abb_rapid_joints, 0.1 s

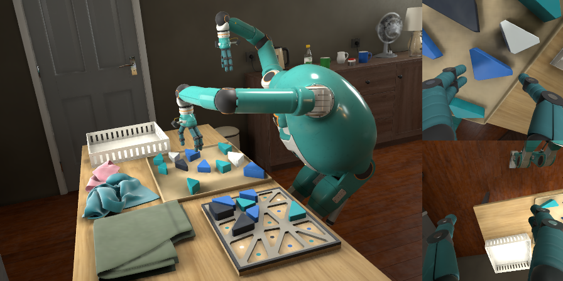R joints 84 131 -15 109 -44 115 119, 299 -400 1093, 0 0 -100, 0 100 0, 126, tips 0 -75 146, 12 74 147, -12 74 147. L joints 127 33 -81 75 -82 87 12, 553 -40 822, 0 -1 -100, 54 -84 1, 93, tips 0 56 146, 12 -54 147, -12 -55 147. Torso joints 320. Base. Camera 658 1480 1361, -12 -94 -33, -98 16 -9
T_ROB_R: MoveAbsJ [83.6,131.1,-14.8,108.6,-44.4,115.1,119.3], vmax, fine, tool0;
T_ROB_R: g_MoveTo 126.1;
T_ROB_R: Set_thumb [0.0,-74.9,145.6];
T_ROB_R: Set_index [11.5,73.7,146.7];
T_ROB_R: Set_middle [-11.5,73.7,146.7];
T_ROB_L: MoveAbsJ [126.7,32.5,-81.1,74.8,-81.7,87.5,12.1], vmax, fine, tool0;
T_ROB_L: g_MoveTo 92.6;
T_ROB_L: Set_thumb [0.0,55.5,145.7];
T_ROB_L: Set_index [11.5,-53.7,146.8];
T_ROB_L: Set_middle [-11.5,-54.6,146.5];
Set_torso [320.2];
Set_base [0.0,0.0,0.0];

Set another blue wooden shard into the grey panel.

T_ROB_R: Set_index [11.5,73.6,146.8];
T_ROB_R: Set_middle [-11.5,73.6,146.8];
T_ROB_L: MoveAbsJ [126.5,32.5,-81.2,74.9,-81.8,87.3,12.1], vmax, fine, tool0;
T_ROB_L: g_MoveTo 93.5;
T_ROB_L: Set_thumb [0.0,56.6,145.5];
T_ROB_L: Set_index [11.5,-53.6,146.7];
T_ROB_L: Set_middle [-11.5,-54.7,146.9];
Set_base [0.0,0.1,0.0];
